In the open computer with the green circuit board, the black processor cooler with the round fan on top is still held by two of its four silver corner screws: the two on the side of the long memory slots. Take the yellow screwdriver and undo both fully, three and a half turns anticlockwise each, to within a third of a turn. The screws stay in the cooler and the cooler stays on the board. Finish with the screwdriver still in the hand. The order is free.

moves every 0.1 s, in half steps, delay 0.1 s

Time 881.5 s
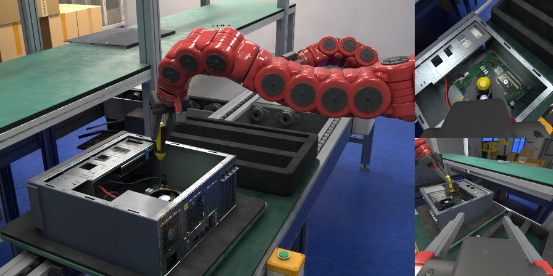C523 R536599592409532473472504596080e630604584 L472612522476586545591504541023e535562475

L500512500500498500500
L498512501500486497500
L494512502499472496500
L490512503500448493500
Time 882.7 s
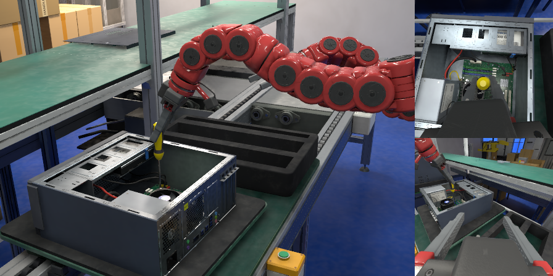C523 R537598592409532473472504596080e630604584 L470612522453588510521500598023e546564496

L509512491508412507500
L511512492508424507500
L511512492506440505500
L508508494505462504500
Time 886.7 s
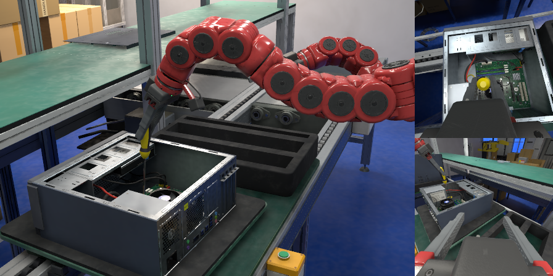C523 R536599592409532473472504596080e630604584 L465604506457587524552502586023e539561476

L490498503
L483504497
L480510493499498498500
R502498499 L483518487
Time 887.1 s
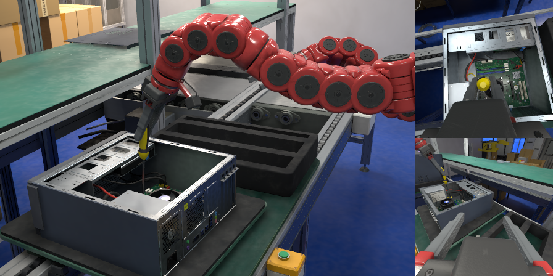C523 R536599592409532473472504596080e630604584 L463605506460589523551501586023e537557478

L488524484498496501500
L494522485
L498518487
L500510493
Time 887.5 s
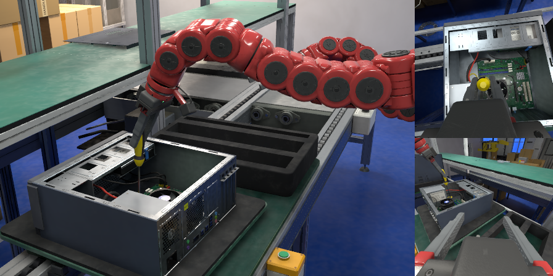C523 R536599592409532473472504596080e630604584 L461609504459589522550502587023e536558477

hold
hold
hold
hold
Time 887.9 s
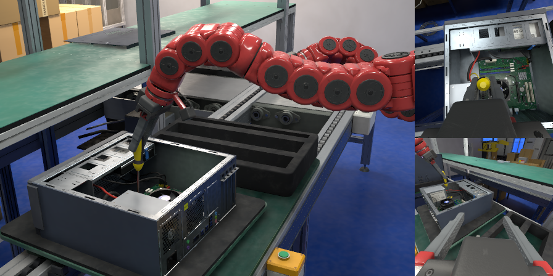C523 R536599592409532473472504596080e630604584 L461610503459589522550502587023e537559477

L503502500499520498500
L502506503498540497500
L506506501498558497500
L510504497497560500500
L510500497500544503500
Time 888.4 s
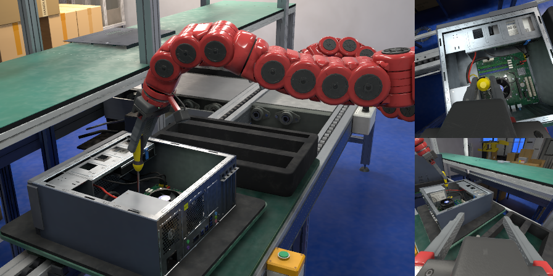C523 R536599592409532473472504596080e630604584 L461611504466590528567502575023e533554473

hold
L506496501501510502500
hold
L502500499
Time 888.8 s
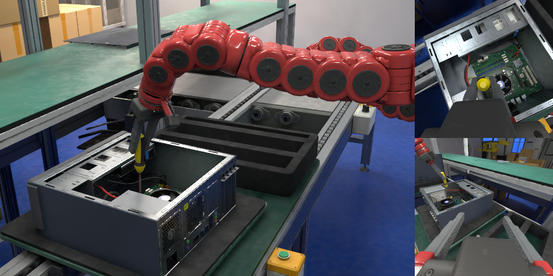C523 R536599592409532473472504596080e630604584 L462611504469589533577503564023e532553470

L500504497
L500510497
L503512498
L504514499
